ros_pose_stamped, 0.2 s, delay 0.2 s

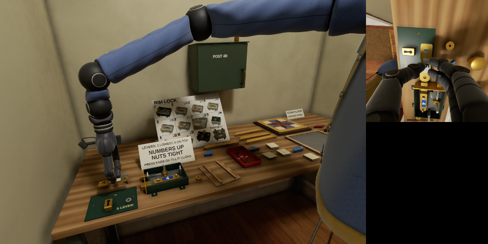R 751 205 83, -4 3 -100, 86 -51 -5, 6, tips 0 -16 176, 15 13 178, -15 13 178. Base. Camera 160 427 484, 66 -68 -34, -73 -68 -5
pose: {position: {x: 0.7513, y: 0.2048, z: 0.0831}, orientation: {x: -0.869, y: -0.494, z: 0.012, w: 0.022}}
gripper: {position: 0.0058}
thumb: {thumb_x: 0.0000, thumb_y: -0.0158, thumb_z: 0.1764}
index: {index_x: 0.0152, index_y: 0.0126, index_z: 0.1778}
middle: {middle_x: -0.0152, middle_y: 0.0126, middle_z: 0.1778}
base: {forward: 0.0000, left: 0.0000, turn_left: 0.000}

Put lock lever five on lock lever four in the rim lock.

pose: {position: {x: 0.7013, y: 0.1226, z: 0.1267}, orientation: {x: -0.869, y: -0.494, z: 0.015, w: 0.023}}
gripper: {position: 0.0000}
thumb: {thumb_x: 0.0000, thumb_y: 0.0003, thumb_z: 0.1694}
index: {index_x: 0.0152, index_y: 0.0006, index_z: 0.1728}
middle: {middle_x: -0.0152, middle_y: 0.0006, middle_z: 0.1728}
base: {forward: 0.0000, left: 0.0001, turn_left: 0.000}
